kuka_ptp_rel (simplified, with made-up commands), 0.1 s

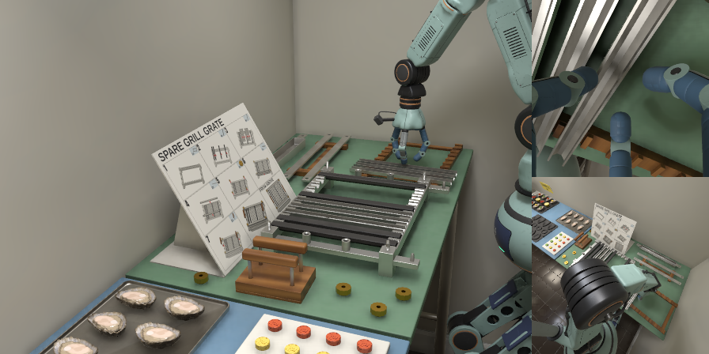R joints 37 10 128 15 37 60, 276 -207 53, 1 5 -100, -33 -94 -5, 40, tips 0 -28 146, 24 14 146, -24 14 146. Torso joints 230. Base. Camera 424 1450 664, 15 -91 -38, -99 -15 -4

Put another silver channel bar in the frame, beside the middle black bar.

PTP_REL {A1 -0.05, A2 0.47, A3 -0.01, A4 0.17, A5 -0.45, A6 -0.16}
GRIP(38.0)
SET_thumb({thumb_x 0.0, thumb_y -5.0, thumb_z 1.7})
SET_index({index_x 6.3, index_y 2.8, index_z 1.8})
SET_middle({middle_x -5.3, middle_y 2.8, middle_z 1.8})
